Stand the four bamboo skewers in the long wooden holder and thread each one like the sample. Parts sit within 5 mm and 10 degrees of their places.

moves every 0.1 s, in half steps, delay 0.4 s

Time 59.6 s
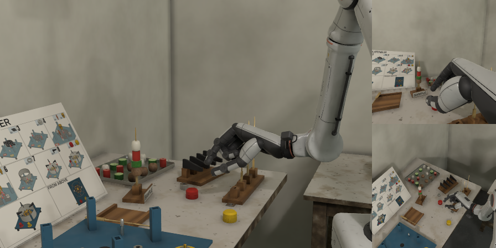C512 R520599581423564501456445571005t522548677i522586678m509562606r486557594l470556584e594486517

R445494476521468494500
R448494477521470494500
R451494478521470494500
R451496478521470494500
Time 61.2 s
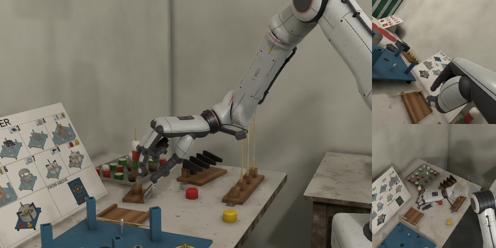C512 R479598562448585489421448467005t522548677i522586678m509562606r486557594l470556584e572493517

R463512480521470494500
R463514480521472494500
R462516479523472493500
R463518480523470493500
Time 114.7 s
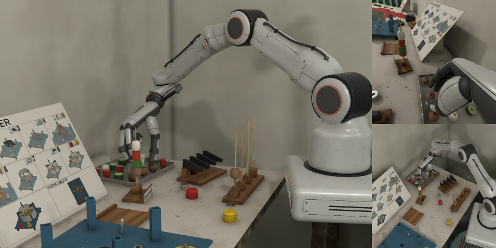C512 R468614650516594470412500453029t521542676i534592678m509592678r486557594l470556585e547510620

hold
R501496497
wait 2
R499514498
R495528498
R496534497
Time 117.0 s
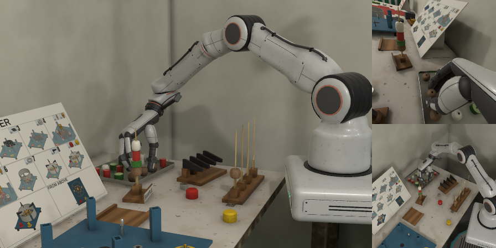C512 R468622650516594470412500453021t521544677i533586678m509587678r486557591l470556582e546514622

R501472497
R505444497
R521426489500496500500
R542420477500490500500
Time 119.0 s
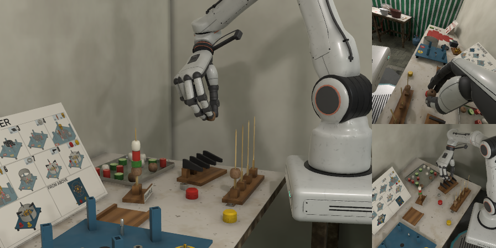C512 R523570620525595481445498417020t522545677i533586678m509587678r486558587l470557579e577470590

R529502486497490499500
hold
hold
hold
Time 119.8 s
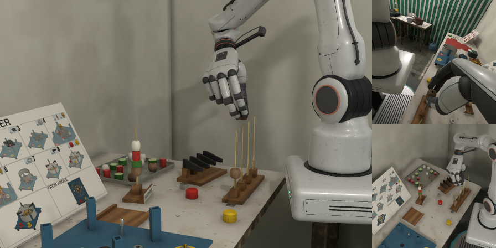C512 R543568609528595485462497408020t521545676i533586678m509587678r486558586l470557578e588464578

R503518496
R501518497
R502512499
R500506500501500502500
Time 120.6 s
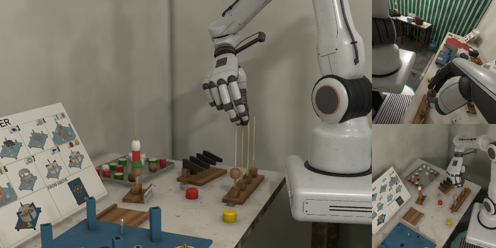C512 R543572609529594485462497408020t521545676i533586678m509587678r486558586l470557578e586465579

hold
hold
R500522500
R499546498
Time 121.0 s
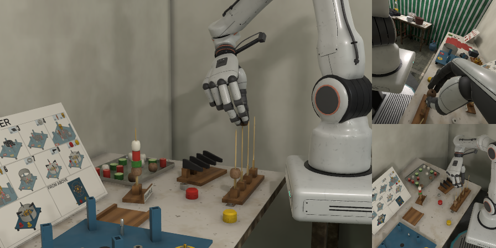C512 R543572609529595485462497408020t521545676i533586678m509587678r486558586l470557578e587465579

R499568498
R501578497
R502586499
R500584500
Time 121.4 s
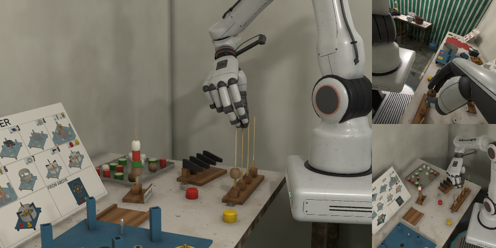C512 R543575609529595485462497408020t521545676i533586678m509587678r486558586l470557578e586465580

R500574500
R501562497
R501544497
R502526499t500503500m500498500
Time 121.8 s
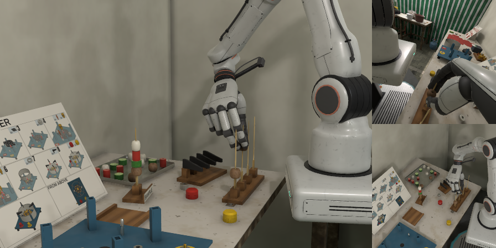C512 R543593609529594484462497408020t521545676i533586678m509587678r486558586l470557578e580468588

R500510500t500501500i500499500m500499500
Rt500499500i500501500m500501500
Ri500502500
Rt500498500i500503500m500502500
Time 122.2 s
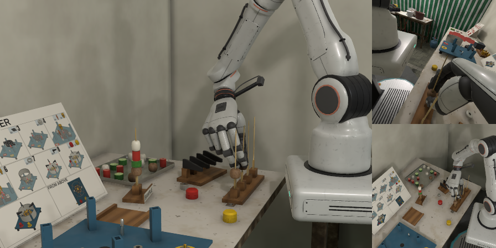C512 R543605609529594485462497408020t521545676i533586678m509587678r486558586l470557578e575472595

Rt500498500i500503500m500503500
Rt500497500
R502500499t500499500i500502500m500502500r500500502l500500501
Ri500502500r500500503l500500502
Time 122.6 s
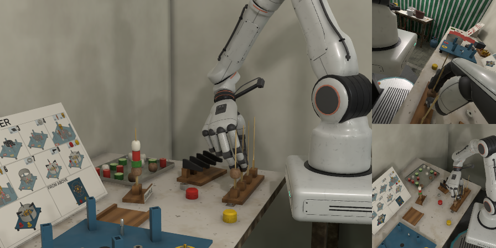C512 R543606609529595485462497408023t521544677i533587678m509588678r486558586l470557578e574473595

Rr500498504
Rr500498504l500500502
Rr500499504l500500502
Rl500500502
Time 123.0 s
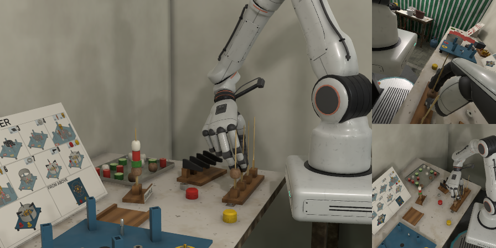C512 R543606609529595485462497408028t521541677i533590678m510591678r486558587l469557578e574473595

Rr500501502l501500502
Rl501500502
Rr500500501
Rl500499501
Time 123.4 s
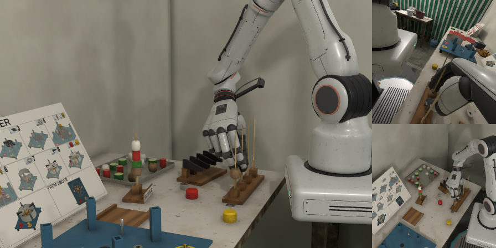C512 R543606609529595485462497408029t521541677i533591678m510591678r486557592l469557581e574473595

Rl500499501
R500500500
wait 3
R502472499
R502442499
R500414500
R499398498
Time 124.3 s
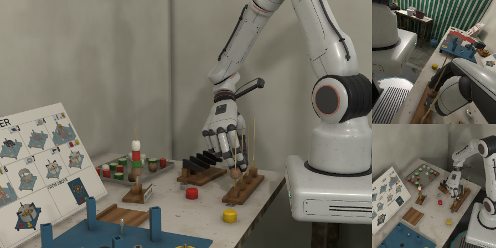C512 R543606609529595485462497408029t521541677i533591678m510591678r486557594l469556584e574473596

R500388500
R496394504497502499500
R473412522496510497500
R445438543498516496500
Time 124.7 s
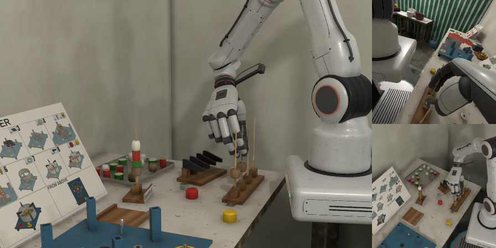C512 R543592609528595486462497408029t521541677i533591678m510591678r486557594l469556584e579469589

R426478557498520496500
R416512564498522496500
R414534565501524497500
R417542562502522499500
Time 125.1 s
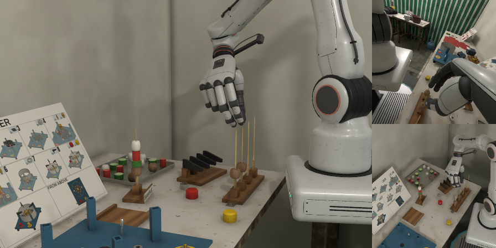C512 R539572612527595484458497409029t521541677i533591678m510591678r486557594l469556584e585465581

R420548560503522501500
R421554562503520501500
R422560559503520501500
R425562556503520501500
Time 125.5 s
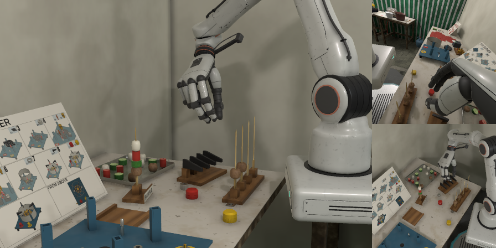C512 R524573624527594480446497416029t521541677i533591678m510591678r486557594l469556584e576471593

R427564555504518503500
R429564554504518503500
R427568555504518503500
R427568555505518502500
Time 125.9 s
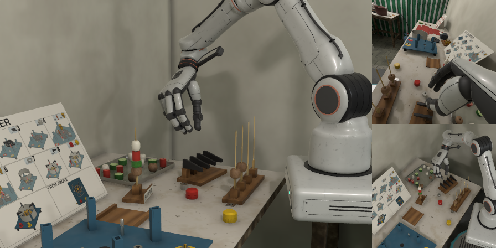C512 R505586638525594475432498427029t521541677i533591678m510591678r486557594l469556584e565483607

R432564552504518500500
R434562551503518501500
R446550540504514503500
R462536528504510503500
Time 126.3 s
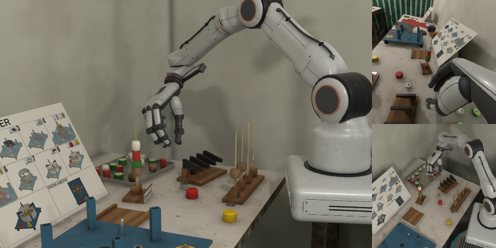C512 R489600650522594472423499436029t521541677i533591678m510591678r486557594l469556584e556498618

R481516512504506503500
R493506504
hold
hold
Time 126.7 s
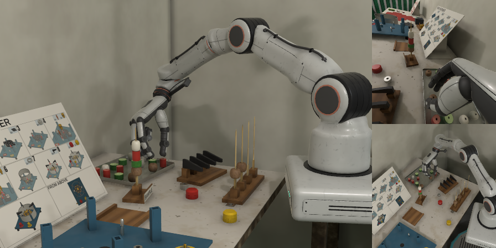C512 R476612660520593470417500445029t521541677i533591678m510591678r486557594l469556584e549516626

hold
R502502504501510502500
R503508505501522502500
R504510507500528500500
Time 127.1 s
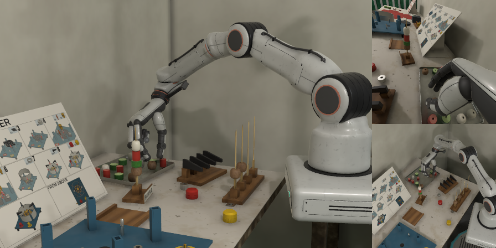C512 R474614661518594471416500446029t521541677i533591678m510591678r486557594l469556584e548519627

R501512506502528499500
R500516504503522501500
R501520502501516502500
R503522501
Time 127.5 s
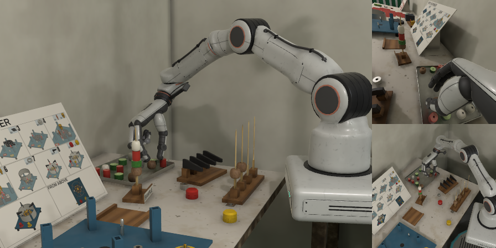C512 R474615662515594469410500456029t521541677i533591678m510591678r486557594l469556584e550516626

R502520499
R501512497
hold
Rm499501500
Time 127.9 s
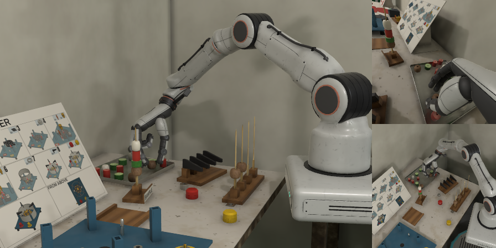C512 R474619664510594467405500470029t521541677i533591678m510591678r486557594l469556584e552513626

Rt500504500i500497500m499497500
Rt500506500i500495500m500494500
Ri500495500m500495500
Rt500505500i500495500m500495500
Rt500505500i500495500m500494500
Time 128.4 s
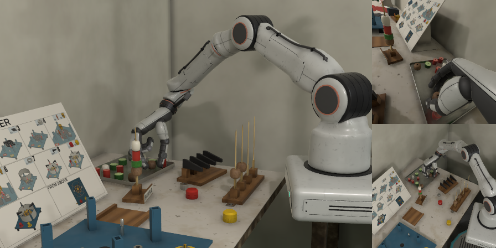C512 R474622664510594468405500470029t521541677i533591678m509591678r486557594l469556584e552514627

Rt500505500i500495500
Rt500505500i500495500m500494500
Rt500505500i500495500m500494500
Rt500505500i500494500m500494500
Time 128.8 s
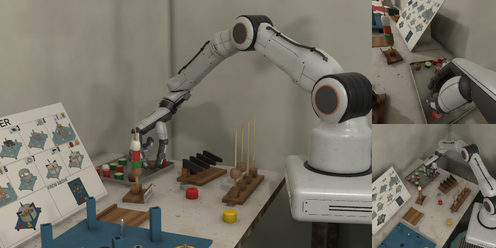C512 R474622664510594468405500470017t521547677i533586678m509586678r486557594l469556584e552514627

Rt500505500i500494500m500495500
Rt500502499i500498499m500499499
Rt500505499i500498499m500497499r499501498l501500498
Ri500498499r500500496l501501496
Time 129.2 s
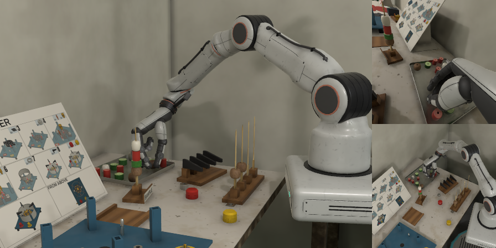C512 R474622664510594468405500470005t521553677i533580678m509578678r486557594l469556584e552514627

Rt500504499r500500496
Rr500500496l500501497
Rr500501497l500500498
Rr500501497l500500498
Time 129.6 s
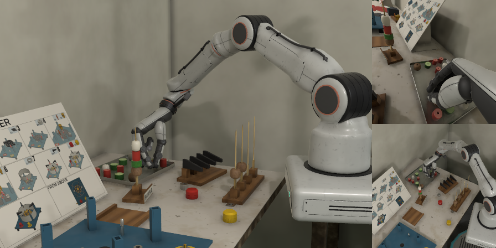C512 R474622664510594468405500469000t521558676i533575678m509574678r486557593l470556584e552514627

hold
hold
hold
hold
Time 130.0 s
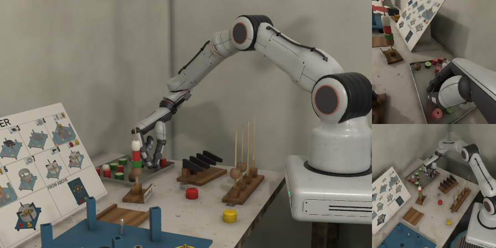C512 R474622664510594468405500470000t522559676i534574678m509573678r486557588l470557579e552514627

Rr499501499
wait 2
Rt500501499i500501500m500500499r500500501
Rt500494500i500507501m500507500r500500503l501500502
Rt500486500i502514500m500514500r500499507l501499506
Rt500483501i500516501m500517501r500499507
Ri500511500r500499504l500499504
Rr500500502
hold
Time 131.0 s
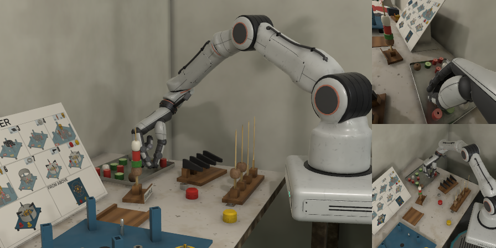C512 R474622664510594468405500470000t522556676i534578678m509577677r486558588l470557579e552514627

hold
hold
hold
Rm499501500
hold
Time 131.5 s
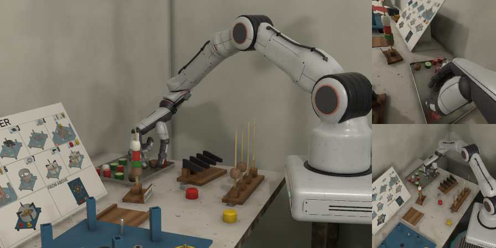C512 R474622664510594468405500470029t522541677i534591678m509591678r486557594l469555585e552514627

R503488496
R503470496m500501500
R502458499
R502456499m501500500
R502468499
R501484497m500499500
hold
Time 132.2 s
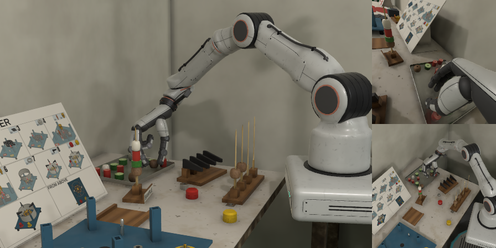C512 R474618663510594468405500470030t522541677i534591678m508592678r486557594l469555585e552512626

hold
hold
R493496477500496500500
R481498454500490500500
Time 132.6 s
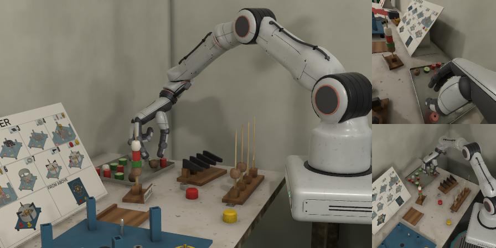C512 R474613664510594468405500470030t522541677i534591678m509592678r486557594l469555585e553509625

R470498430502482499500
R461500414500478500500
R459500409500476500500
R463500413500478500500
R472500431500482500500
